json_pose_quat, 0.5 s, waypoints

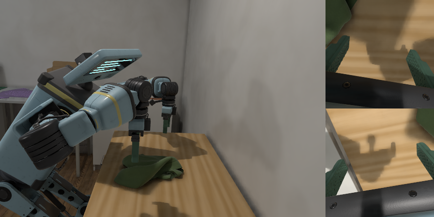R 393 -357 1010, 0 0 -100, 0 100 0, 110. L 540 83 938, 0 0 -100, 23 97 0, 91. Base. Camera 407 -1128 1370, 8 96 -26, 100 -7 6
{"right": {"position": [0.393, -0.357, 1.010], "rotation": [0.000, 0.000, 1.000, 0.000], "gripper": 0.110}, "left": {"position": [0.540, 0.083, 0.938], "rotation": [0.002, -0.113, -0.994, 0.000], "gripper": 0.091}, "base": [0.000, 0.000, 0.000]}

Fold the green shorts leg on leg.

{"left": {"position": [0.554, 0.022, 0.926], "rotation": [0.000, -0.276, -0.961, 0.001], "gripper": 0.079}}
